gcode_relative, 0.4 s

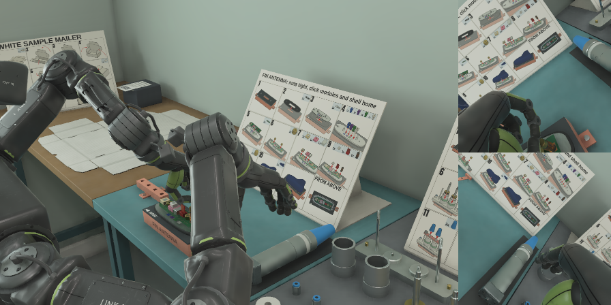R 410 -274 152, 0 1 -100, 98 18 1, 96, tips 15 -12 123, 21 106 124, 4 106 125, -13 107 122, -28 104 102. L 410 -57 97, 1 -2 -100, -100 0 -1, 0, tips 17 -40 105, 23 -49 106, 7 -44 64, -9 -40 58, -21 -40 52. Base. Camera -93 -928 641, 53 75 -40, 80 -59 -6

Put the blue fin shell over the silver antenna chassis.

T1 G91 G1 X-1.3 Y-0.1 Z0.5
T2 G91 G1 X-1.3 Y-0.1 Z0.6
T2 M100 (thumb) -0.7 6.0 3.2
T2 M100 (index) -0.6 -6.3 2.9
T2 M100 (middle) 0.0 -1.7 -1.9
T2 M100 (ring) -0.1 -1.0 -1.8
T2 M100 (little) -0.4 -1.0 -1.0
M100 (base) 2.5 0.5 -0.2
